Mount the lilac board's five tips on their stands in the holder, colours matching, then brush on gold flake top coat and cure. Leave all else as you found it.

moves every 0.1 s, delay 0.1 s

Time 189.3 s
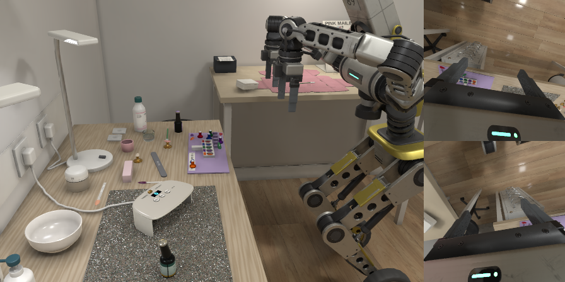C524 R557596600500600500508500400110e580552667 L554587508500600500508500400110e610544465

hold
B500500504
B500500513
B500500526
R500500499 B500500539
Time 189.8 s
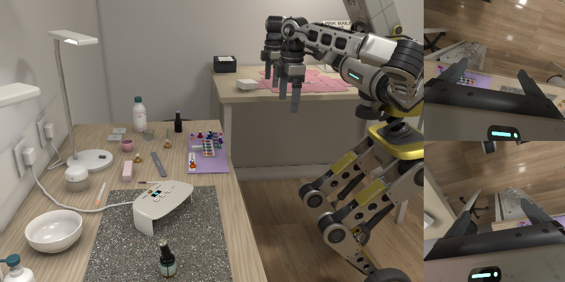C524 R556596596500600500512500401110e577552664 L556587505500600500512500401110e614544463

L501500499 B500500551
R500500499 B500500560
B500500568
L500500499 B500500573
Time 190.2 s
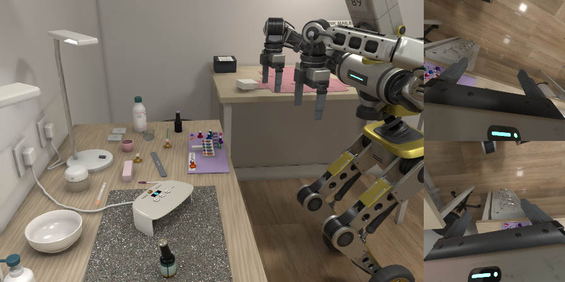C524 R554596578500600500529500404110e562552649 L570587488500600500529500404110e634544458

B500500575
B500500575
B500500572
B500500567
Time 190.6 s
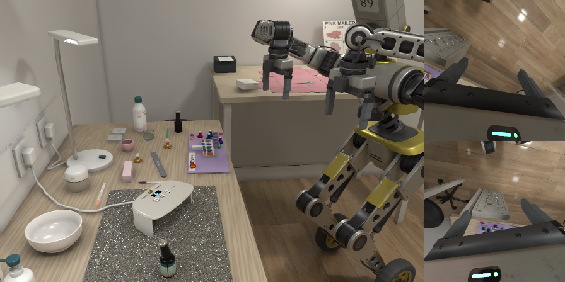C524 R555596556500600500550500413110e548552626 L592587471500600500550500413110e661545456

B500500560
L500500501 B500500552
B500500541
B500500528
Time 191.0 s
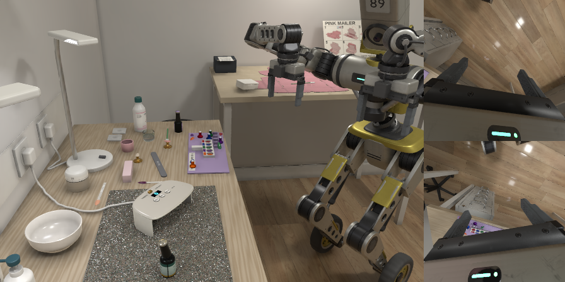C524 R560596540500600500563500422110e541552609 L609587463500600500563500422110e680544459

L499500500 B500500515
R499500501 L498500501 B503500504
B511500500
L499500500 B523500499
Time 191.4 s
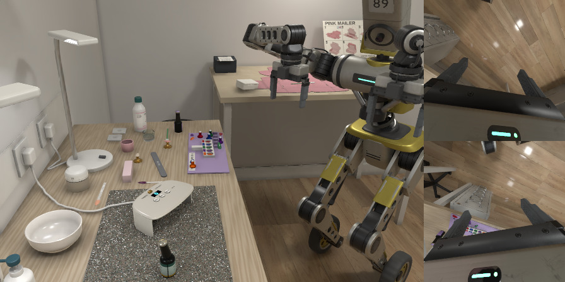C524 R559595537500600500565500424110e539552605 L611587461500600500565500424110e681544459

B535500500
B546500500
B554500501
B560500501
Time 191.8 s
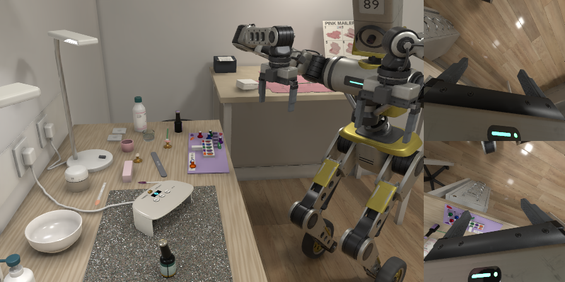C524 R542595522500600500565500424110e525552593 L594587447500600500565500424110e667544446

B564500501
B565500501
B563500500
B559500500
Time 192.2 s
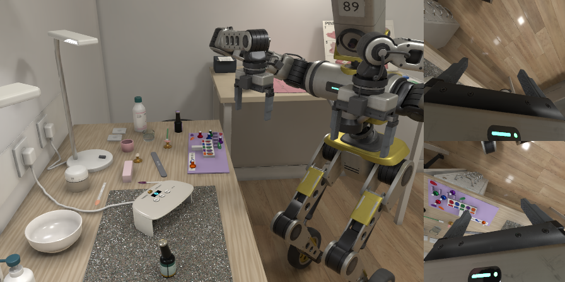C524 R524596506500600500565500424110e503552574 L575587430500600500565500424110e646544428

B552500500
B544500501
B535500501
B524500500
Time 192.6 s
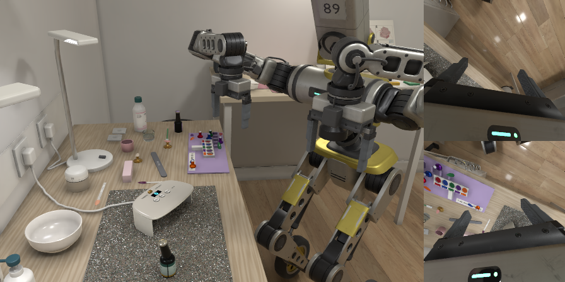C524 R507596492500600500565500424110e488553561 L559587416500600500565500424110e631544415

B511500500
B502500496
B499500488
B499500477
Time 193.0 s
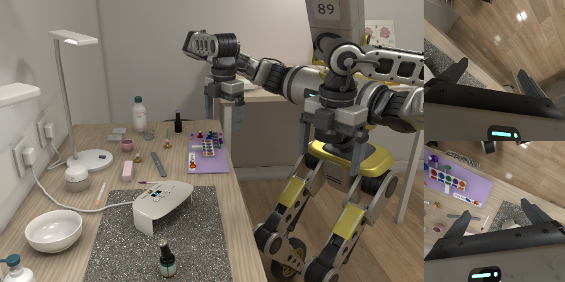C524 R506595493500600500564500423110e486552561 L557587416500600500564500423110e627544413

B500500467
R500500501 L499500500 B500500457
B501500448
B501500440
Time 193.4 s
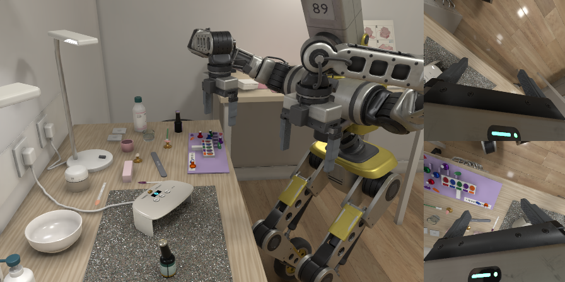C524 R502596507500600500552500415110e491553575 L540587424500600500552500415110e613544411

B500500433
R500500501 L500500501 B500500428
B500500424
B500500421
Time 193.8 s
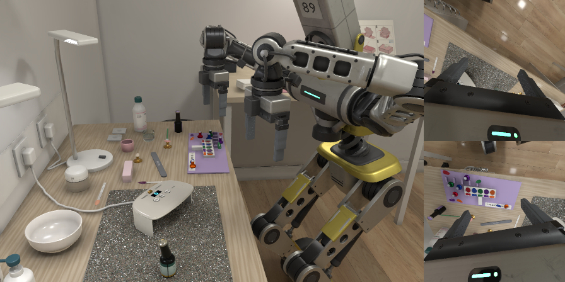C524 R499596529500600500532500405110e504553597 L519587440500600500532500405110e587544411

B500500421
B500500422
B500500424
B500500427
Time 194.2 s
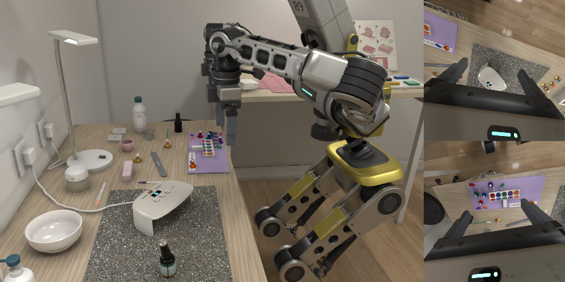C524 R502596550500600500512500401110e523553618 L502587459500600500512500401110e560544417

B500500433
B500500439
B500500447
B500500456
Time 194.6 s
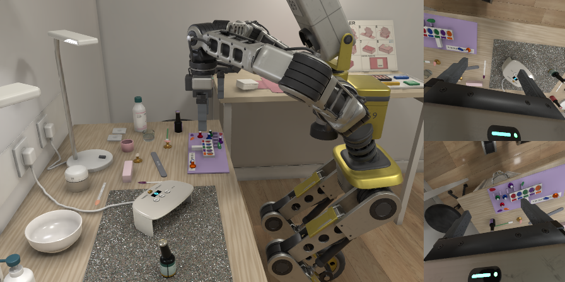C524 R508596570500600500491500400110e541553631 L490587480500600500491500400110e540544427

L500500499 B500500466
R500500499 B500500476
B500500487
R499500499 L500500499
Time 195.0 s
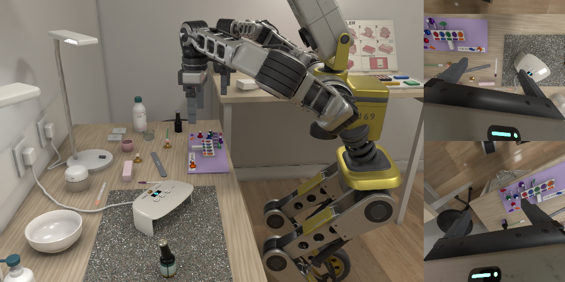C524 R511596575500600500485500401110e549553635 L487587487500600500485500401110e532544432

hold
hold
hold
R499505498500499500460
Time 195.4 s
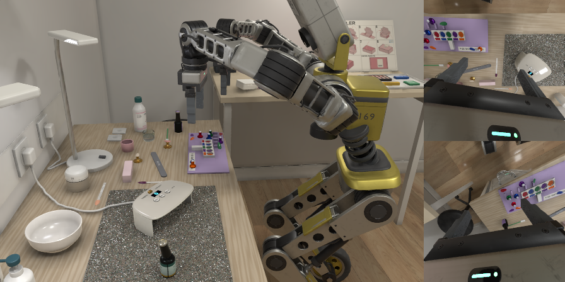C524 R511596575500600500485500401110e549553635 L487587487500600500485500401110e532544432

R498511496500499500460
R496522492500497500460
R494531489500496500461
R492539486500495500500
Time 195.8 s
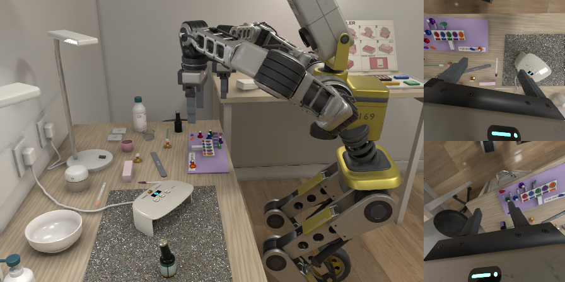C524 R509607571500600500490500401032e546556634 L487587487500600500485500401110e532544432

R492542485500495500500
R494541487500495501500e488514492
R495536491500496501500
R497525495
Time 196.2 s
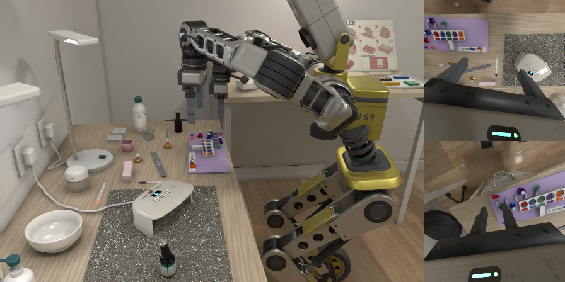C524 R506622567500600500496500400032e540563630 L487587487500600500485500401110e532545432

R499516499
R500507500
R500502500
hold
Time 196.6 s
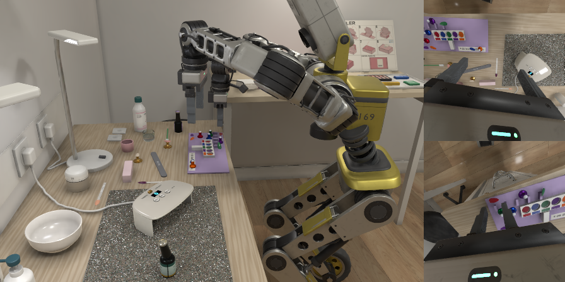C524 R506626566500600500496500400032e539565630 L487587487500600500485500401110e532545432

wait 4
R502506500500501500500
R504513500500502500500
R505520501500502500500
R503524500499502500500
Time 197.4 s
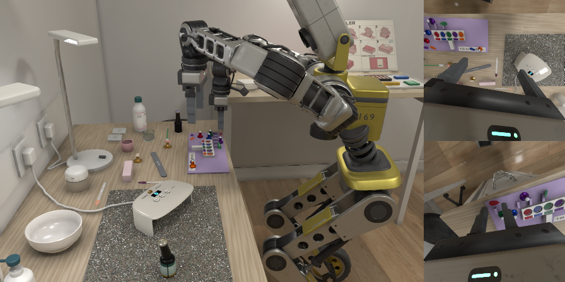C524 R507631566500600500494500400032e539567631 L487587487500600500485500401110e532545432

R501520500
R500511500500500500500
R500504500
hold
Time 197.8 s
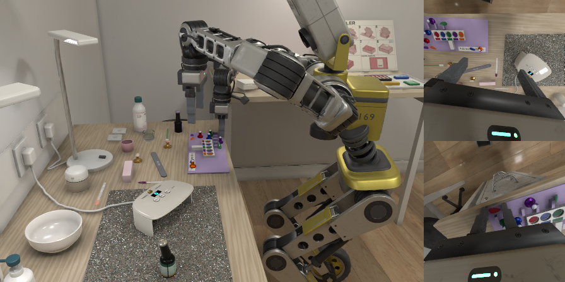C524 R508637566500600500493500400032e538570631 L487587487500600500485500401110e532545432

hold
R500500500500500500497
hold
R500500500500500500497
hold
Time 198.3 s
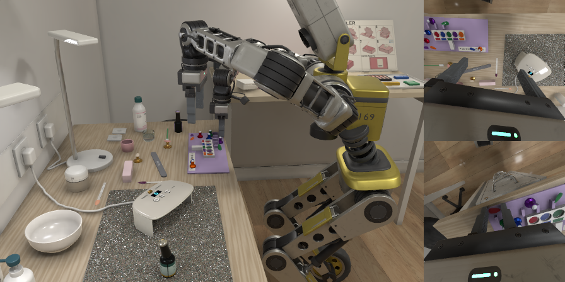C524 R507637566500600500493500400027e538570631 L487587487500600500485500401110e532545432

R500500500500500500497
hold
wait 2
R500495500 L501498506503503499460
R500487500 L503496514508507498460
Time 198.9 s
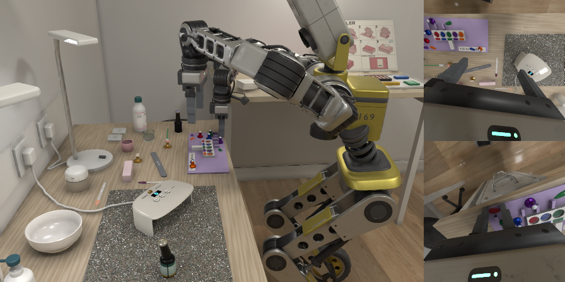C524 R508635566500600500493500400026e538570631 L488586488501600503482504402092e532545432

R500474501499500500500 L506494524513511497460
R500464501497501500500e508482504 L508493532518515496460
R501461501491503501500 L508491536521517497460
R501462501484505501500 L508491536522516498484
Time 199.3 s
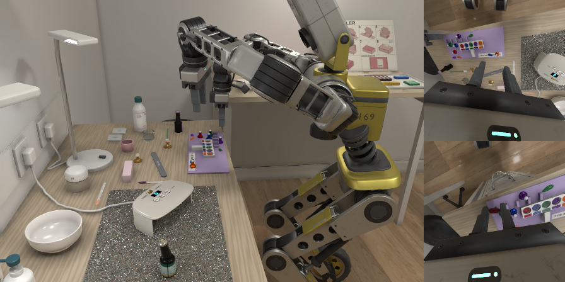C524 R508620567498600490490490401026e542564634 L491583502510595529462530413023e529548432

R502467503479507501500 L509491537522516499500e494510499
R502473503476507501500 L509490537522516501500e494510500
R501478503476507501500 L509490537523515502500e493513499
R501480502476507500500 L508491537524514503500e492515500
